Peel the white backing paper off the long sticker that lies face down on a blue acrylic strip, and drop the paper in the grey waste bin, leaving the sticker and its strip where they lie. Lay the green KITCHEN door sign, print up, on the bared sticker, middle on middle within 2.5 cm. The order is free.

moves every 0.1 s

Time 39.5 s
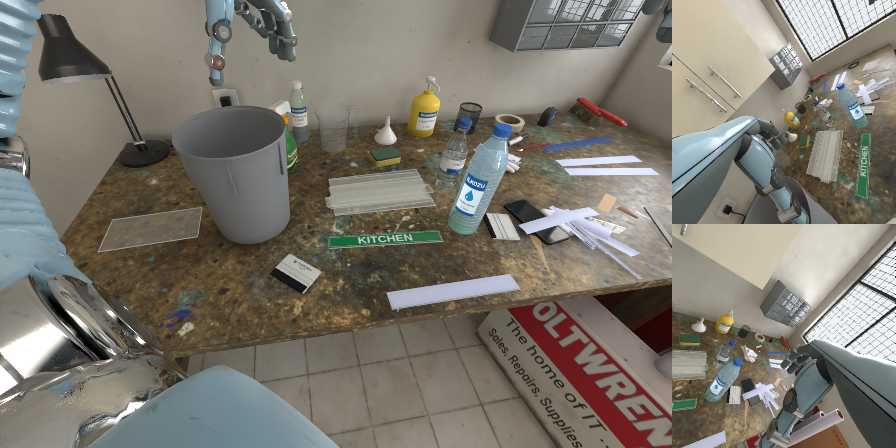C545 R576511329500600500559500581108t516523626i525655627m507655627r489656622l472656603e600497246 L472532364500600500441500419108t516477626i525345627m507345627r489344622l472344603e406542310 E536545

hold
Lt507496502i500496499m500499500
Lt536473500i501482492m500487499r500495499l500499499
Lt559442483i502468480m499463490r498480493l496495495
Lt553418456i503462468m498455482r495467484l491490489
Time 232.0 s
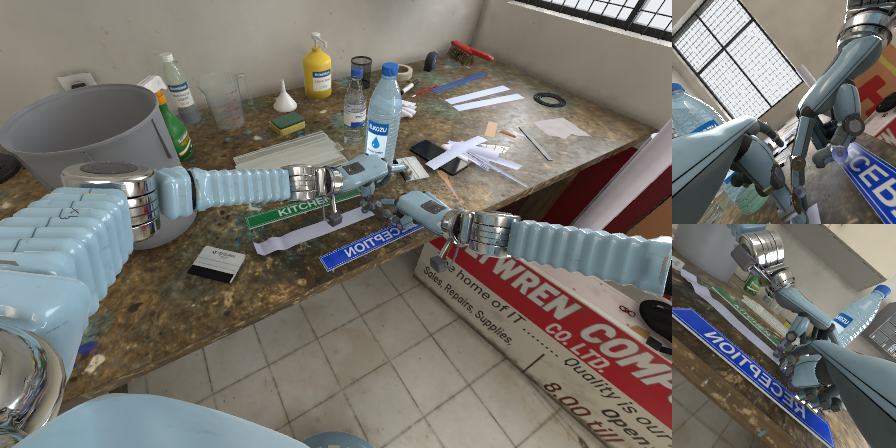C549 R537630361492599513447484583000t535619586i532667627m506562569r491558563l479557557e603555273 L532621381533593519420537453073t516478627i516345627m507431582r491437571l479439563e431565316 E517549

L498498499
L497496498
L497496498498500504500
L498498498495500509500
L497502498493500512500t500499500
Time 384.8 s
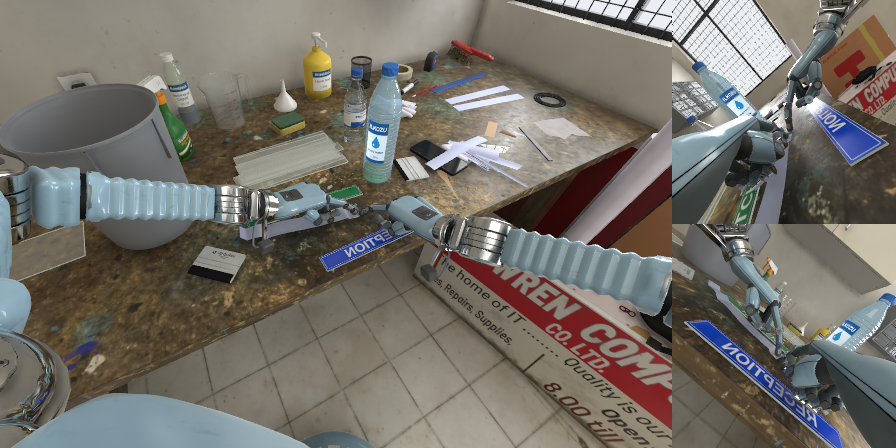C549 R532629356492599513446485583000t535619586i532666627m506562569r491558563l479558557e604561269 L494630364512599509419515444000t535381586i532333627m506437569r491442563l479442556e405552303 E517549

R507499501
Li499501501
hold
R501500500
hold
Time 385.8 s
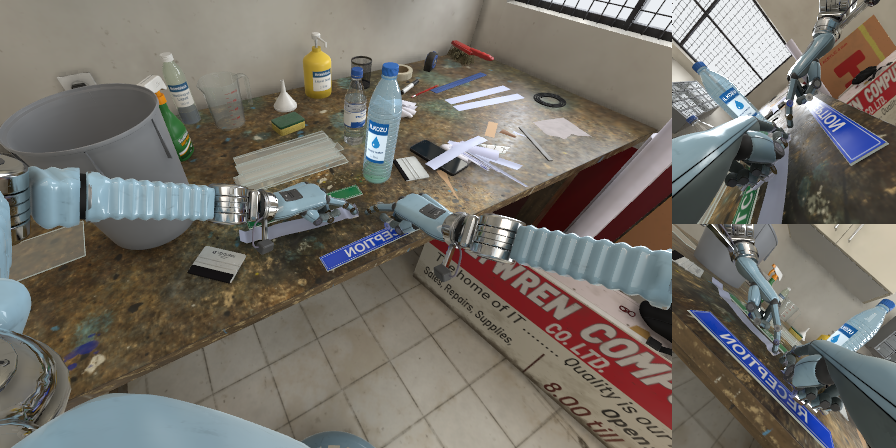C549 R536629358494598518438482576000t535619586i532666627m506562569r491558563l479558557e605557270 L494630364513599509419515444000t535381586i531333627m506437569r491442563l479442556e405552303 E517549

R508498506508487496500
R507499506508487496500
R507498507508487495500
R508498506508486495500 Li501500501
R507497506508487495500
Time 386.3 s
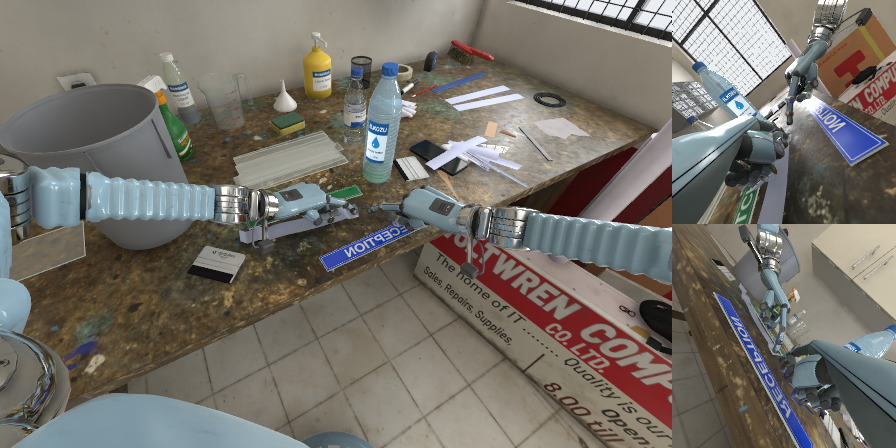C549 R540628362496594533419478554000t535619586i532666627m506562569r491558563l479558557e603552274 L494630364512599509419515444000t535381586i532333627m506437569r491442563l479442556e405552303 E517549

R506498506509488495500
R505497507509488495500
R505497507509488494500
R504496507509488494500 Li500502500
R504496506509488494500
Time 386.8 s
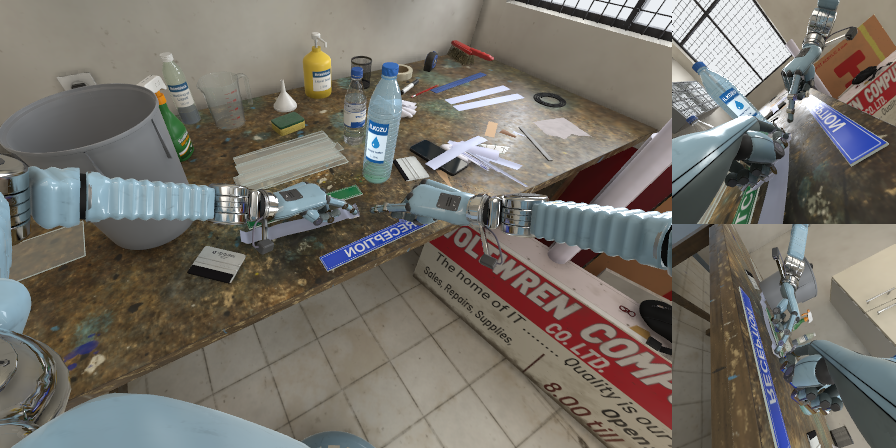C549 R543626367496588548407480530000t535619586i532666627m506562569r491558563l479558557e599552278 L494630364513599509419515444000t535381586i532333627m506437569r491442563l479442556e405552303 E517549

R504495506509489494500
R503496506508491495500 Li499501500
R503497505506493496500
R502498503504495497500 Li499500500
R502498502503496498500
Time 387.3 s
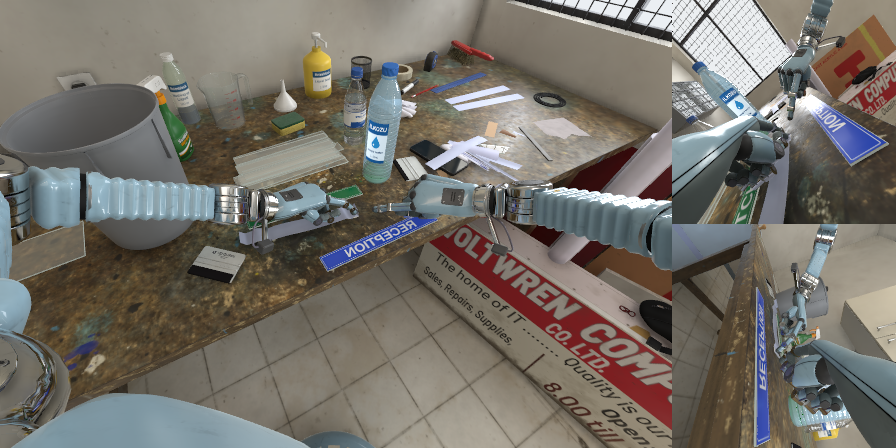C549 R545624370495581558402485512000t535619586i532666627m506562569r491558563l479558557e596552281 L494630364513599509419515444000t535381586i531334627m506437569r491442563l479442556e405552303 E517549

hold
Li500500501
hold
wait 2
L500498499i501501500
L500496499
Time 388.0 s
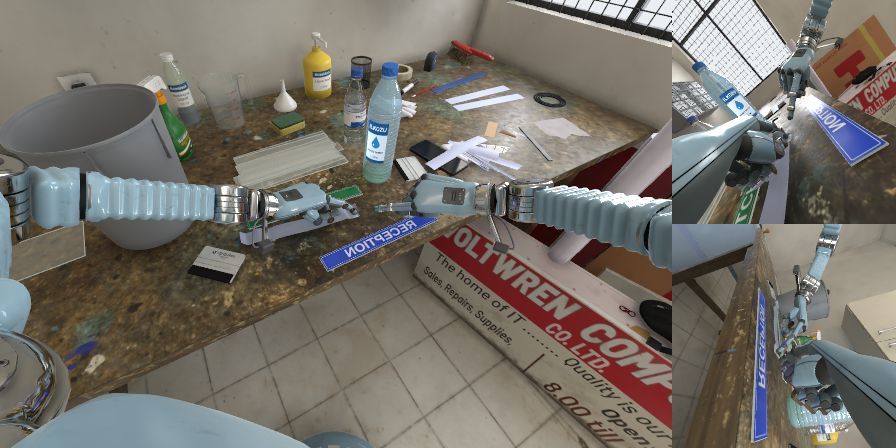C549 R545624370494581559402486510000t535619586i532666627m506562569r491558563l479558557e595552281 L494630364512599509419515444000t535381586i532333627m506437569r491442563l479442556e405552303 E517549

L500495500
L500496500
L500497500
hold
hold
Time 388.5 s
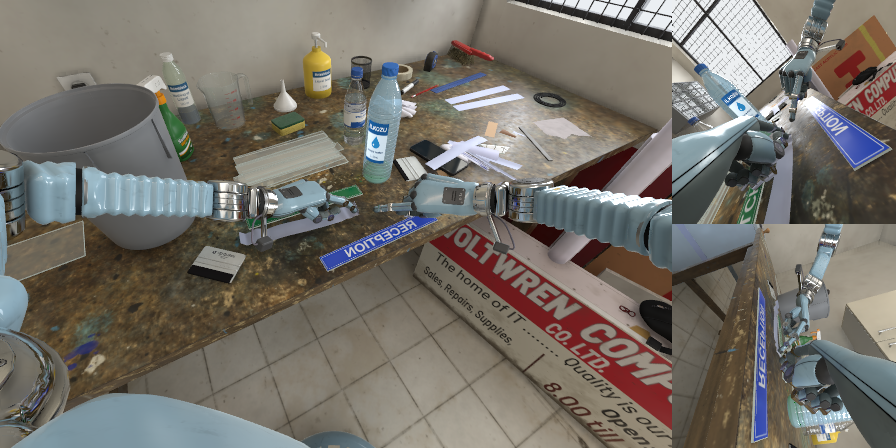C549 R545624370494581559402486510000t535619586i532666627m506562569r491558563l479558557e595552281 L494628364512599509419515444000t535381586i532334627m506437569r491442563l479442556e404551304 E517549

hold
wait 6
R489498493
R477497488
R471498487
R471502490
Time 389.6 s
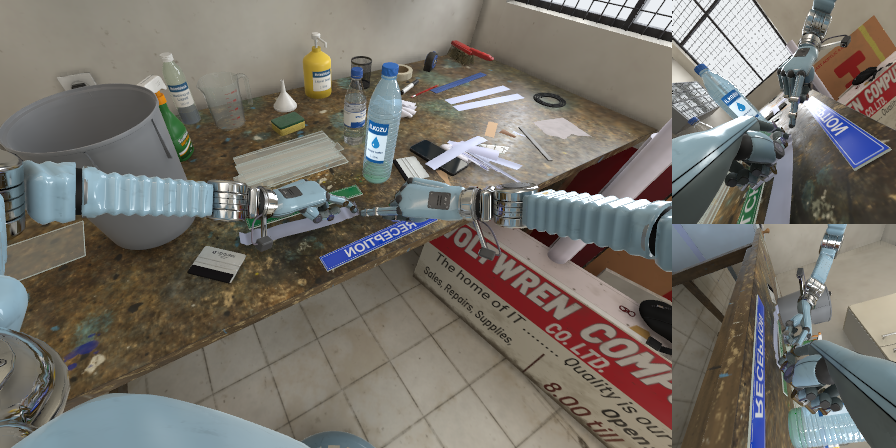C549 R535623366495581559402486510000t535619586i532666627m506562569r491558563l479558557e597551280 L494628364512599509419515444000t535381586i532334627m506437569r491442563l479442556e404551304 E517549

R478506498
R486508505 L500500500
R493507506
R497505503
R500504501
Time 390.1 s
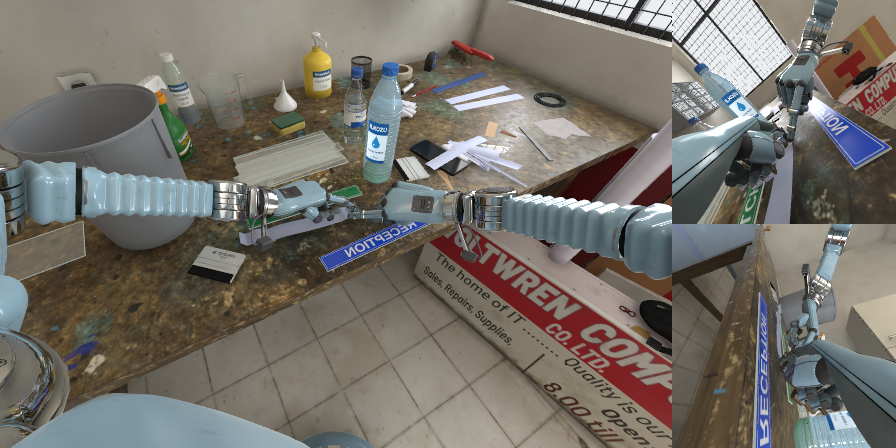C549 R530627368494581559402486510000t535619586i532666627m506562569r491558563l479558557e593554282 L494628364512599509419515443000t535381586i532334627m506437569r491442563l479442556e404551303 E517549

R500504500
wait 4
Ri499500500
hold
hold
R500500500
L500499500
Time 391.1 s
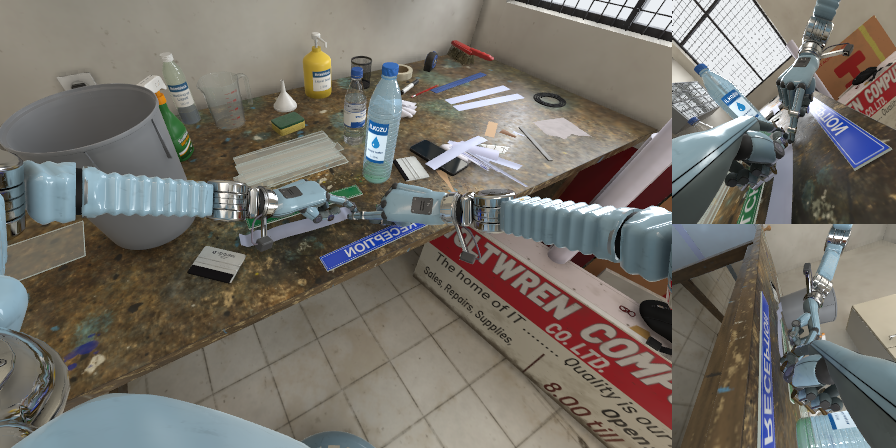C549 R530628368494581559402486510000t535619586i531667627m506562569r491558563l479558557e592555282 L494628364512599509419515444000t535381586i532334627m506437569r491442563l479442556e404551304 E517549

Ri501500500 L500497500
L499494500
L499492501
L499492502
hold
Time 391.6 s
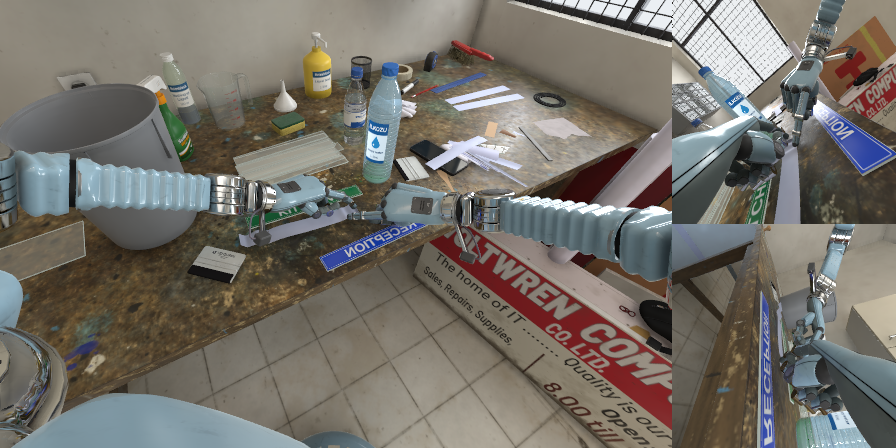C549 R530628368494581559402486510000t535619586i532667627m506562569r491558563l479558557e592555282 L493625365512599509419515443000t535381586i532334627m506437569r491442563l479442556e404548304 E517549

hold
hold
Ri501499500
hold
hold
Ri500499501
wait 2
L498503502
L497507505
L499510504
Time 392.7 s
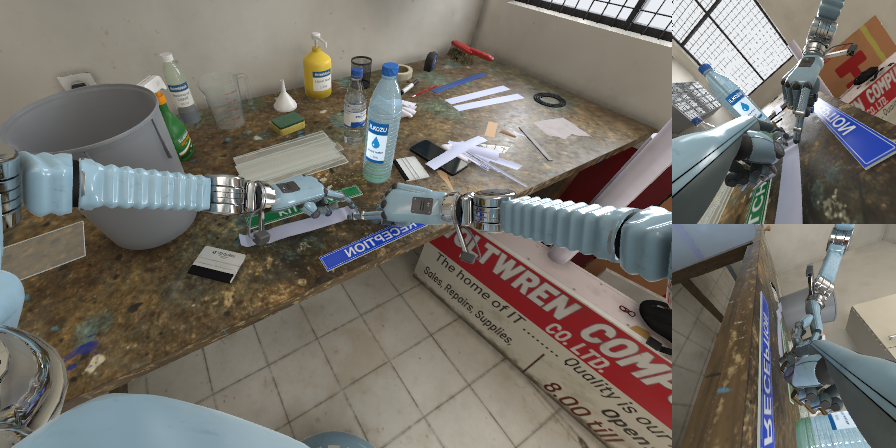C549 R530628368494581559402485510000t535619586i532667627m506562569r491558563l479558557e592555282 L493627366512599509419515444000t535381586i532334627m506437569r491442563l479442556e405548304 E517549

L500509501
L500507500
L500505500
hold
Li499499500
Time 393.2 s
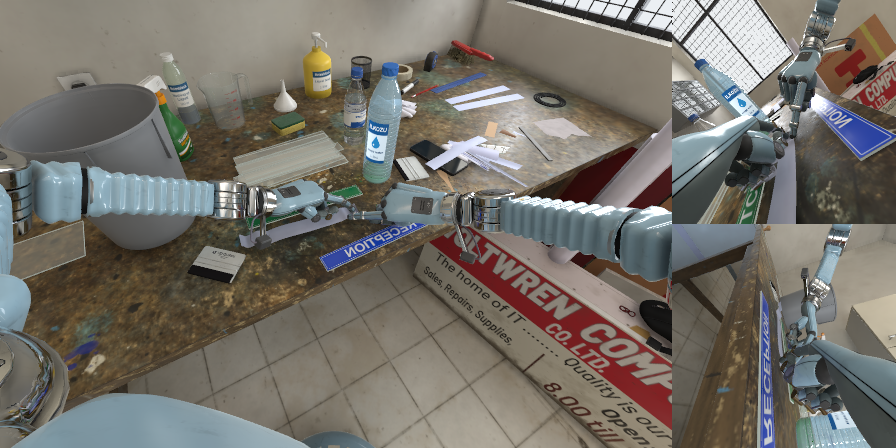C549 R530628368494581559402485510000t535619586i532667627m506562569r491558563l479558557e592555282 L493630366512599509419515444000t535381586i532334627m506437569r491442563l479442556e406551304 E517549

hold
hold
R500498499
R500495499
R501493499
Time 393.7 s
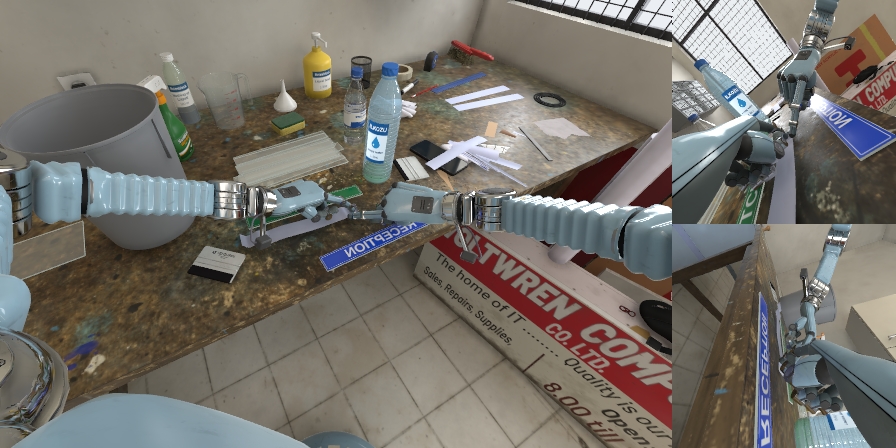C549 R530626368494581559402486510000t535619586i532666628m506562569r491558563l479558557e593554282 L493630366512599509419515444000t535381586i531333627m506437569r491442563l479442556e405551304 E517549

R503492498i500501500
R507492496 Li500501500
R512493496
R520496497
R525498500
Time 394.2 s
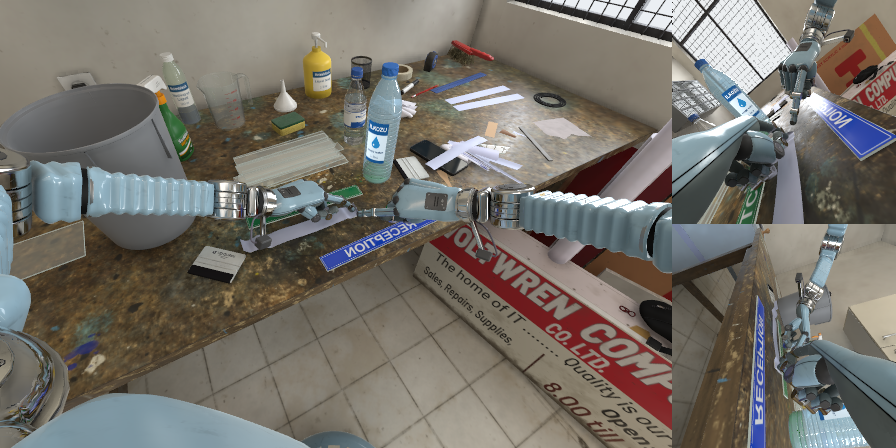C549 R537623366494581559402486510000t535619586i532667627m506562569r491558563l479558557e597551280 L493630366512599509419515444000t535381586i531333627m506437569r491442563l479442556e406551304 E517549

R517499500
R506499500
hold
hold
R500500500 Li501500500
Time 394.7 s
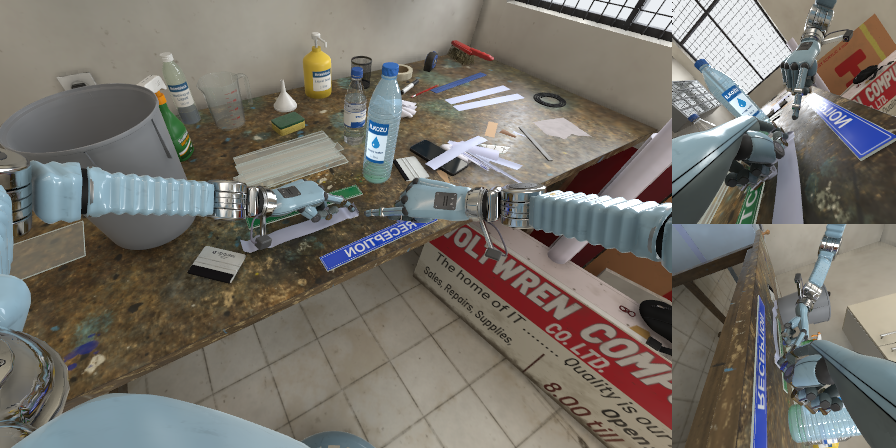C549 R540623366494581559402486510000t535619586i532667627m506562569r491558563l479558557e598551279 L493630366512599509419515444000t535381586i531333627m506437569r491442563l479442556e405551304 E517549

R499500499498502500500
R498500496495506501500
R497500494492509502500
R496500493490510502500
R496500494490510502500
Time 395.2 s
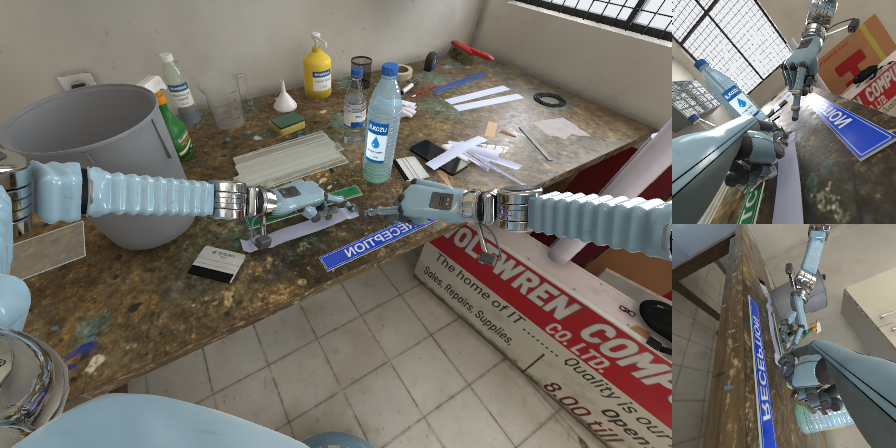C549 R539624364499587550404485523000t535619586i532667627m506562569r491558563l479558557e600548278 L493630366512599509419515444000t535381586i532333627m506437569r491442563l479442556e405551304 E517549

R496500494490509502500
R496500494490509502500
R496499494491510502500 Li499500500
R496499494491510501500
R496500494490510501500
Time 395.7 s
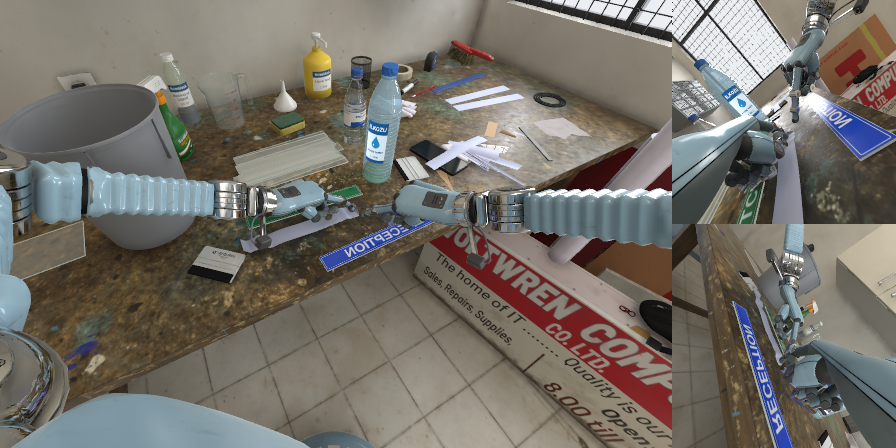C549 R536624360504595531411489545000t535619586i532667627m506562569r491558563l479558557e600542279 L493630366512599509419515444000t535381586i532333627m506437569r491442563l479442556e405551304 E517549

R495499495490510502500
R494499495491510501500
R494499496492510500500
R494499496493511500500
R494499496492512500500
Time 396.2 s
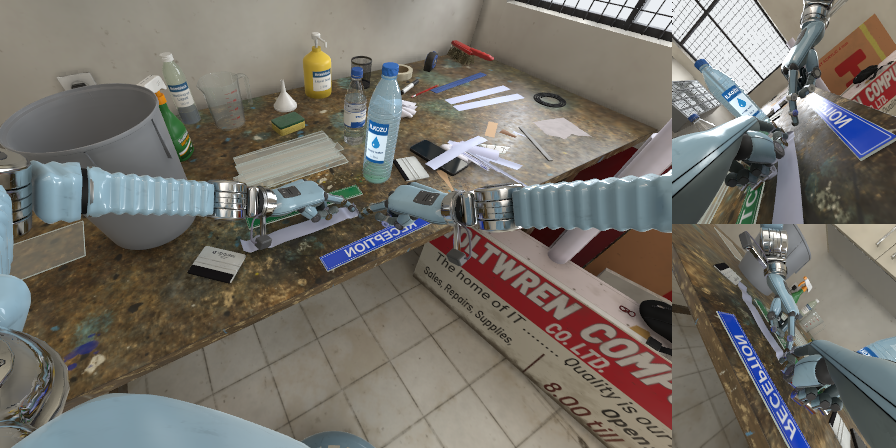C549 R534624357507599514423496564000t535619586i532667627m506562569r491558563l479558557e598535282 L493630366512599509419515444000t535381586i531333627m506437569r491442563l479442556e406551304 E517549

R494499496492511500500
R493499496492511499500
R493499496493511499500
R493498497493511500500
R493498497492511500500
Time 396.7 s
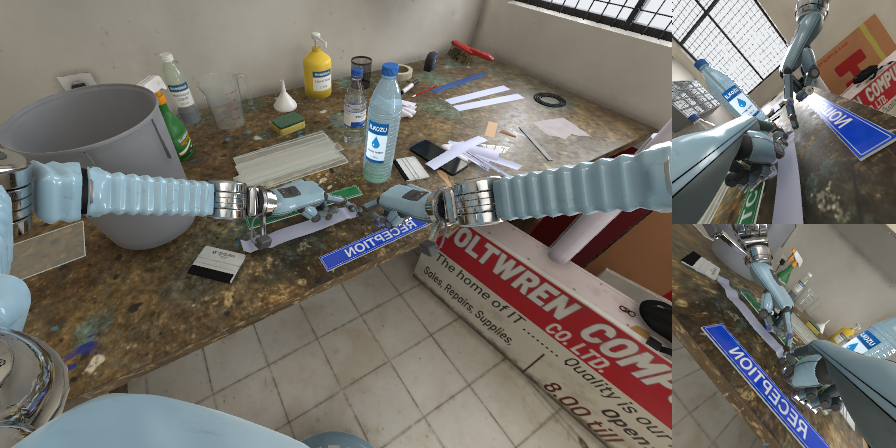C549 R530624354509600498438507578000t535619586i532667627m506562569r491558563l479558557e593529285 L493630366512599509419515444000t535381586i531333627m506437569r491442563l479442556e405551304 E517549

R494498497493511499500
R494499497494509499500
R496499498495507500500
R497499499496505500500
R498499499498503500500
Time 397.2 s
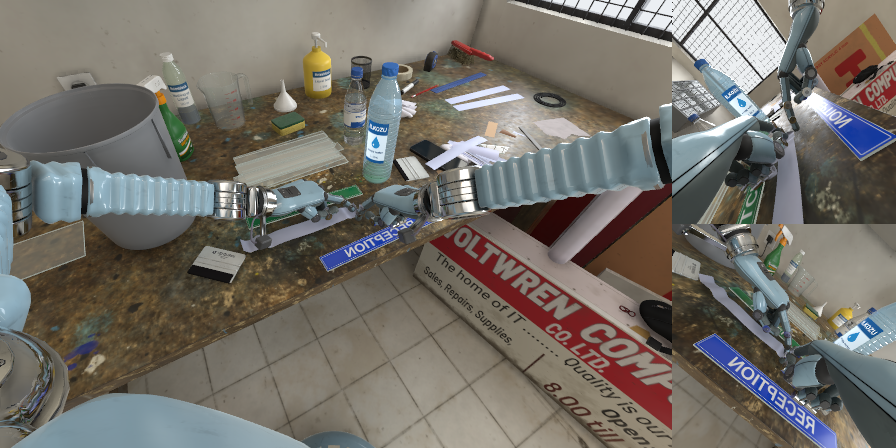C549 R528623352509599487450516585000t535619586i532667627m506562569r491558563l479558557e587524289 L493630366512599509419515443000t535381586i531333627m506437569r491442563l479442556e405551304 E517549

hold
R500499499500501500500
hold
hold
R500501501
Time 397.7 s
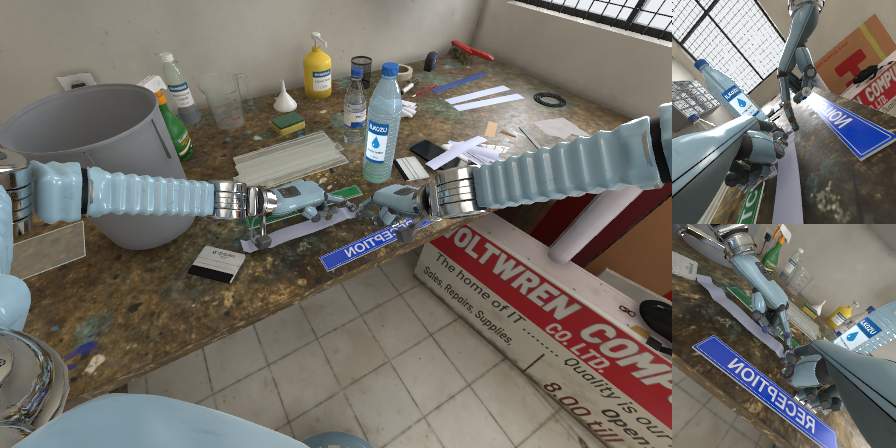C549 R527623352508599486451516586000t535619586i532667627m506562569r491558563l479558557e586524289 L493630366512599509419515444000t535381586i531333627m506437569r491442563l479442556e406551304 E517549

R499502501
R499501501
R499500502
hold
hold
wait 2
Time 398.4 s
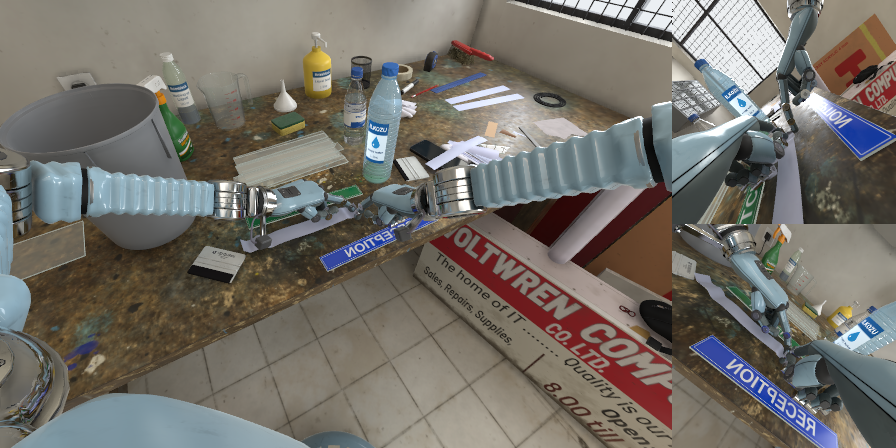C549 R527623353508599486451516586000t535619586i532667627m506562569r491558563l479558557e585524289 L493630366512599509419515444000t535381586i531333627m506437569r491442563l479442556e405551304 E517549

R499500501
hold
hold
R500499500i500500499 Li501500500
hold
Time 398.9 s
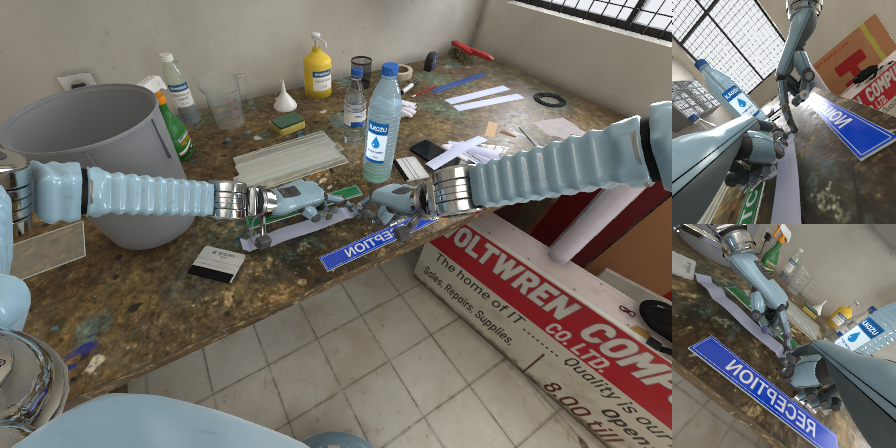C549 R527623354508599486451516586000t535619586i532667628m506562569r491558563l479558557e585524290 L493630366512599509419515443000t535381586i531333627m506437569r491442563l479442556e405551304 E517549

hold
R500500500
hold
R500500500
hold
R499500501 Li500500501
hold
Ri500501500
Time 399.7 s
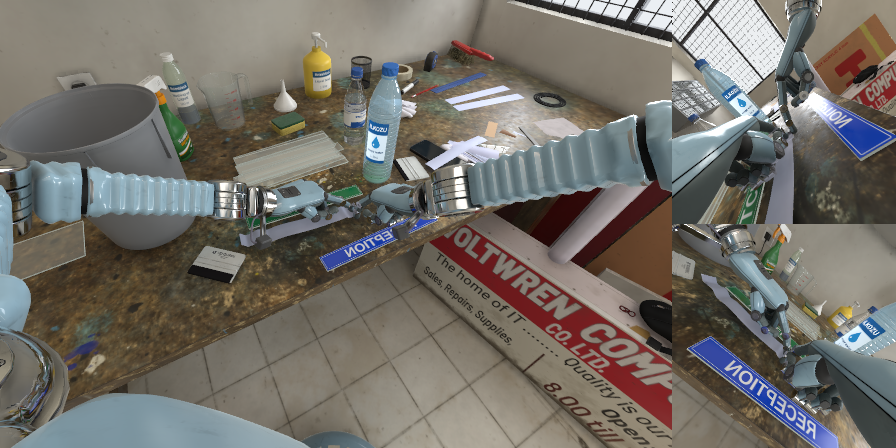C549 R526624354508599486451516586000t535619586i532666627m506562569r491558563l479558557e584524290 L493630366512599509419515443000t535381586i532333627m506437569r491442563l479442556e406551304 E517549

R500499500
hold
Li500501500
Ri499500500
hold
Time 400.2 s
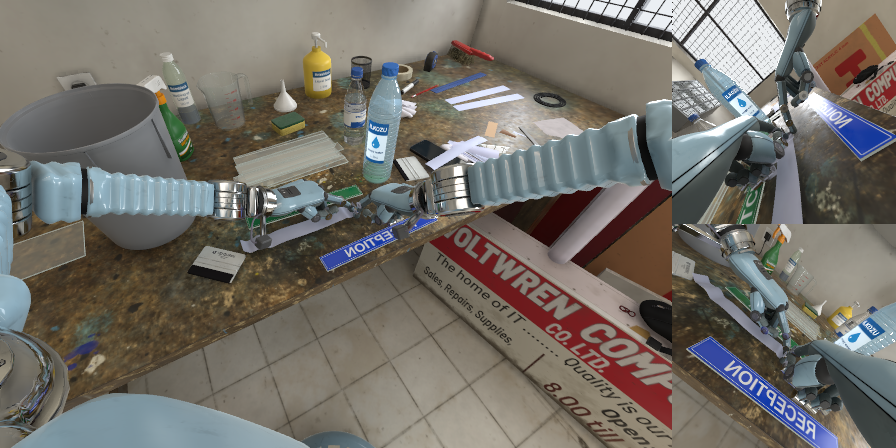C549 R526623354508599486451516586000t535619586i532667627m506562569r491558563l479558557e584524290 L493630366512599509419515443000t535381586i532333627m506437569r491442563l479442556e405551304 E517549

hold
hold
Ri501500500
hold
hold
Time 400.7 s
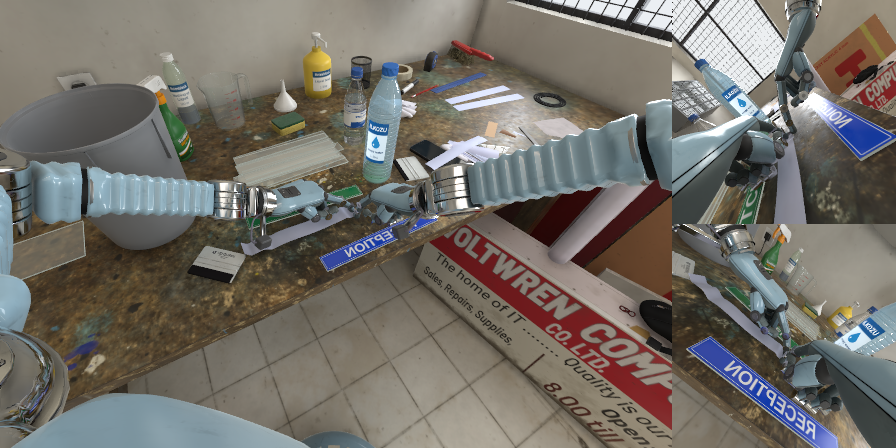C549 R526623354508599486451516586000t535619586i532667627m506562569r491558563l479558557e584524290 L493630366512599509419515443000t535381586i532333627m506437569r491442563l479442556e405551304 E517549

Li500501500
hold
hold
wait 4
R500500500 Li500499500
R500500501
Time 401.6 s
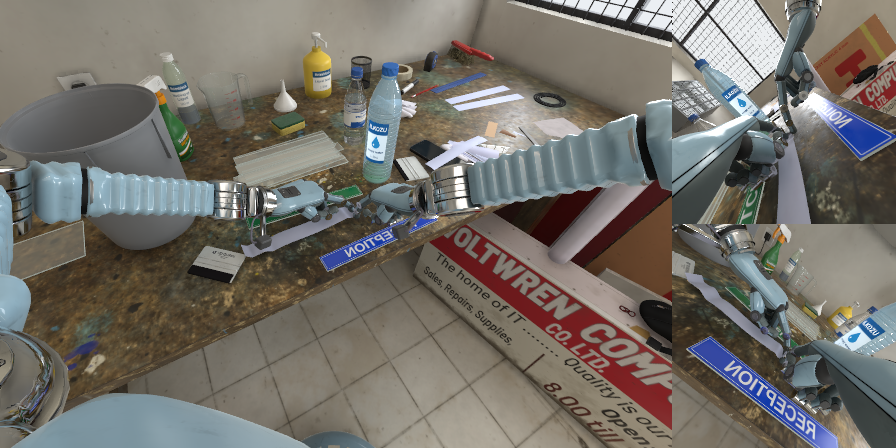C549 R526623354508599486451516586000t535619586i532667627m506562569r491558563l479558557e584524290 L493630366512599509419515443000t535381586i532334627m506437569r491442563l479442556e405551304 E517549

hold
R499500501
Li500501500
hold
hold
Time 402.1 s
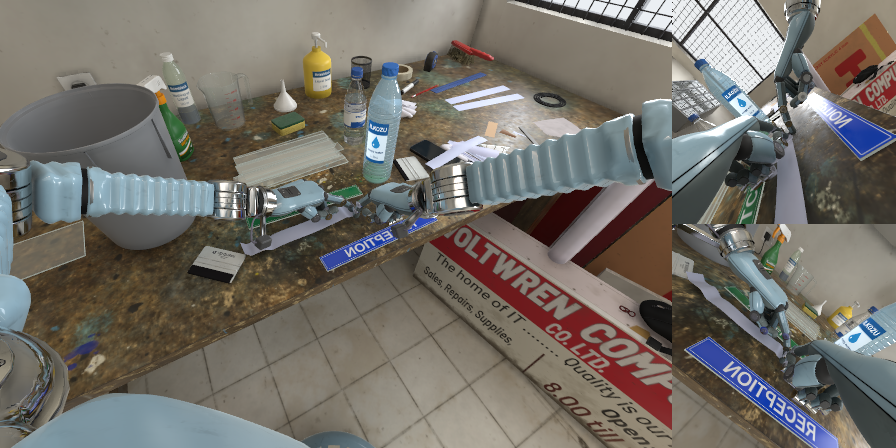C549 R526624355508599486451516586000t535619586i532667627m506562569r491558563l479558557e584524290 L493630366512599509419515443000t535381586i532333627m506437569r491442563l479442556e405551304 E517549

hold
hold
hold
Li500500501
R500500500
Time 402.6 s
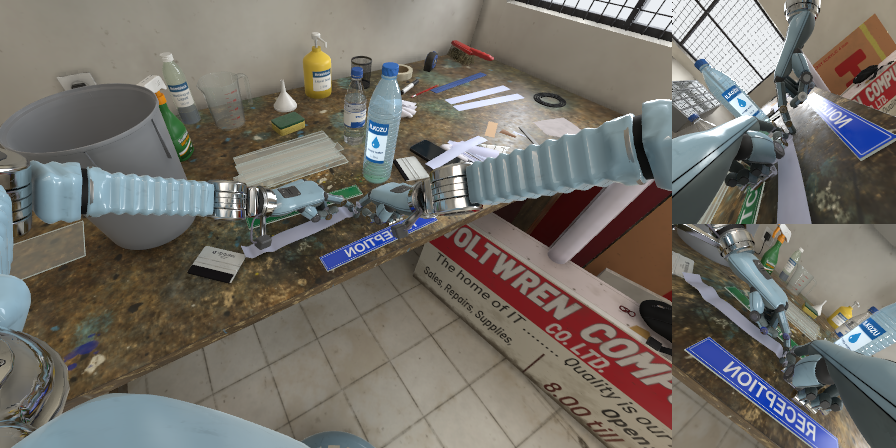C549 R526624355508599486451516586000t535619586i532667627m506562569r491558563l479558557e584524290 L493630366512599509419515443000t535381586i532333627m506437569r491442563l479442556e405551304 E517549

hold
R499500501
hold
hold
Ri499501499
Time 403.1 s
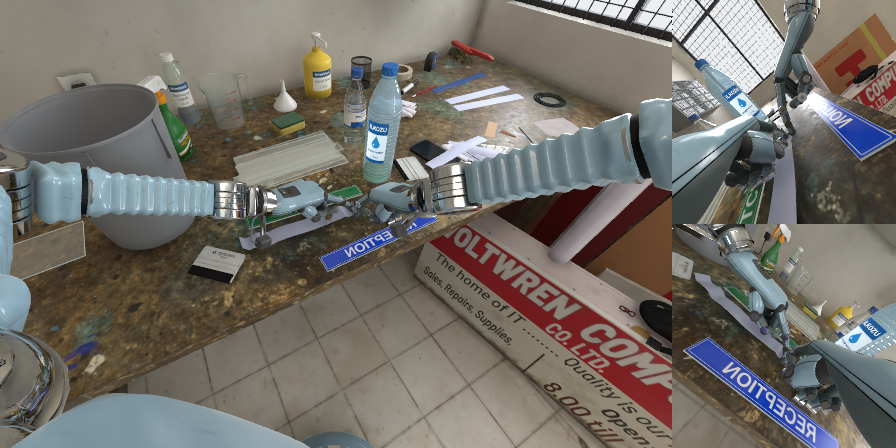C549 R526624355508599486451516586000t535619586i532666627m506562569r491558563l479558557e583524290 L493630366512599509419515443000t535381586i531333627m506437569r491442563l479442556e405551304 E517549

Li501501500
hold
hold
hold
hold
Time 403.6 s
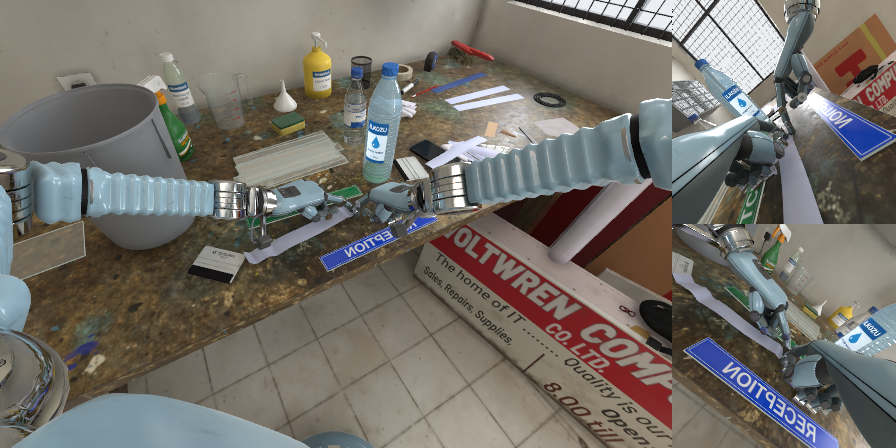C549 R526624355508599486451516586000t535619586i531667627m506562569r491558563l479558557e583524290 L493630366512599509419515443000t535381586i532334627m506437569r491442563l479442556e405551304 E517549

Ri501501500
hold
Li501500500
hold
hold
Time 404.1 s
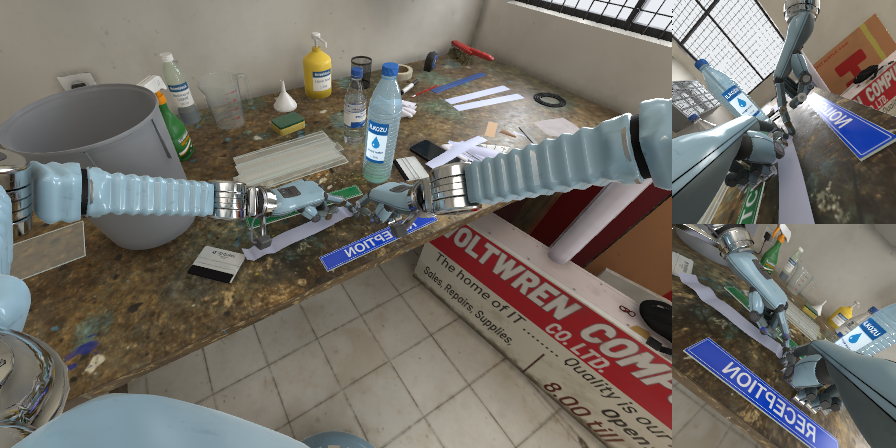C549 R526624355508599487451516586000t535619586i532667627m506562569r491558563l479558557e583524290 L493630366512599509419515443000t535381586i532334627m506437569r491442563l479442556e405551304 E517549

hold
hold
Ri500500499
Li500500499
hold
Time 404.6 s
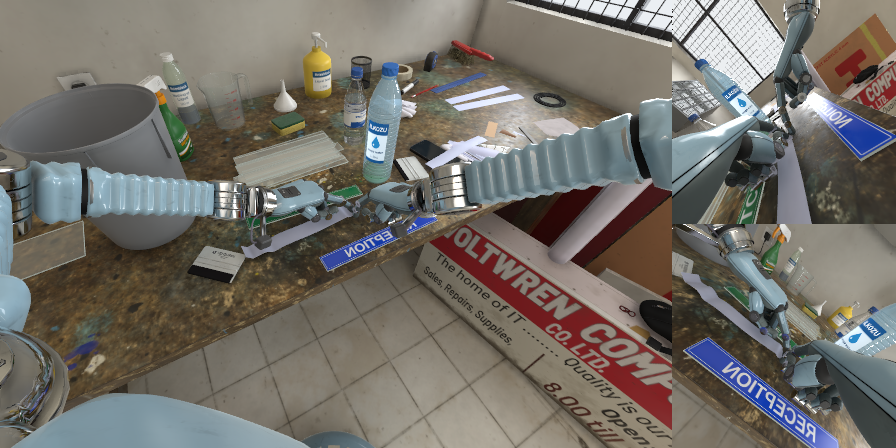C549 R526624355508599486451516586000t535619586i532666627m506562569r491558563l479558557e583524290 L493630366512599509419515443000t535381586i532333627m506437569r491442563l479442556e405551304 E517549

hold
Li499500500
hold
Ri500500501 Li500500501
hold
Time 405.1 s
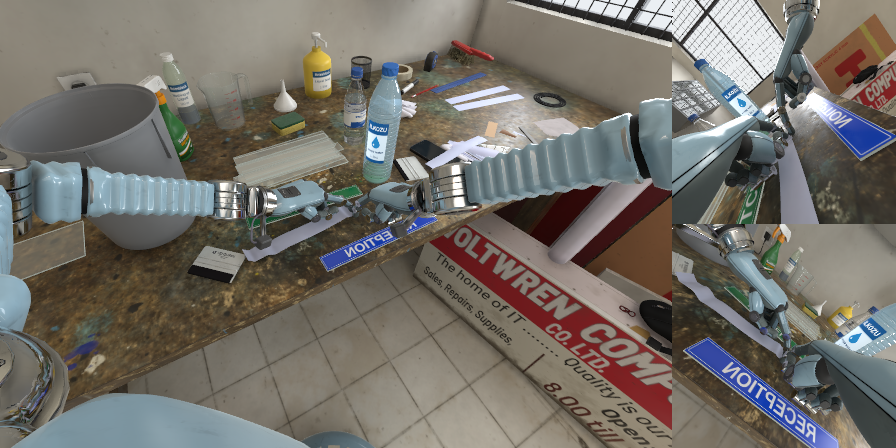C549 R526624355508599486451516586000t535619586i532667627m506562569r491558563l479558557e583524290 L493630366512599509419515444000t535381586i532333626m506437569r491442563l479442556e406551304 E517549

hold
hold
hold
Ri500500499
hold
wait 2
